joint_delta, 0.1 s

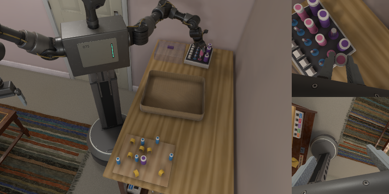R joints -18 139 28 107 -75 44 133, 430 -425 471, 0 0 -100, 0 -100 0, 110. L joints 90 142 -104 96 -55 -24 -46, -64 825 164, -4 49 -87, 100 9 0, 25. Torso joints 859. Base. Camera 1154 -27 1194, -63 19 -75, 29 96 1

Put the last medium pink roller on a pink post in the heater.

R500500499498500500498500 L502504490467517503488494 B500500500
